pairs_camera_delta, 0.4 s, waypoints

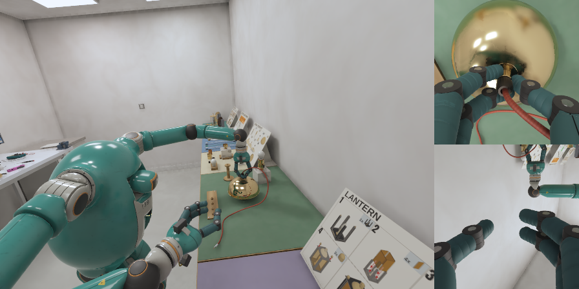R -20 189 556, 53 -30 79, -84 -9 53, 28, tips 0 -23 146, 12 22 147, -12 22 147. L 145 176 1087, 10 95 30, 97 -2 -26, 0, tips 0 12 145, 12 -12 147, -12 2 141. Base. Camera 643, -10 -95 -30

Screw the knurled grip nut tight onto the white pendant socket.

R: position x=+0 y=+0 z=+0 grip=+1 thumb thumb_x=+0 thumb_y=+0 thumb_z=+0 index index_x=+0 index_y=+0 index_z=+0 middle middle_x=+0 middle_y=+0 middle_z=+0 | L: position x=-2 y=+0 z=+3 rotation rx=+0.2 ry=-0.4 rz=+0.1 grip=+23 thumb thumb_x=+0 thumb_y=+11 thumb_z=+0 index index_x=+0 index_y=-10 index_z=-1 middle middle_x=+0 middle_y=-20 middle_z=+5
